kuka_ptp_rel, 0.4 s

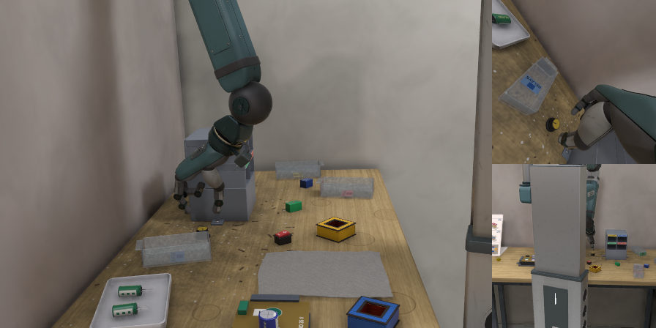R joints 2 86 114 -59 -25, 439 -16 62, 8 -26 -96, 95 30 0, 26, tips 15 18 124, 15 76 126, 6 43 74. Torso joints 941. Base. Camera -73 813 386, 43 -87 -24, -90 -43 -6

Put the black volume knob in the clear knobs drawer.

PTP_REL {A1 -0.22, A2 0.68, A3 -0.70, A4 0.02, A5 0.17}
